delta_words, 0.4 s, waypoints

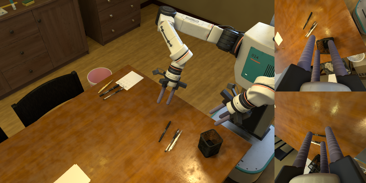R 82 855 780, -35 88 -33, -26 24 93, 44. L 296 788 612, -45 86 23, 85 34 40, 44. Camera 975, -4 71 70, 100 5 0

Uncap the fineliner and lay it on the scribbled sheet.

R right 13 down 33 near 103 tipaway 2 cw 11 tipright 12 L left 12 down 20 near 8 tipnear 8 cw 3 tipright 6
